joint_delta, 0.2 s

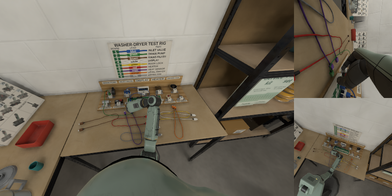R joints 25 18 108 56 -101 -111, 636 -53 878, 71 8 -70, -10 99 2, 15, tips 19 33 149, 20 80 150, 8 53 89, -13 49 79. Torso joints 535. Base. Head -17 46. Camera 107 -24 1516, 67 -20 -72, -29 -96 0

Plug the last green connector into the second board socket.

R496490483492521481501t500500500i500499500m500500500r500500500 B500500500
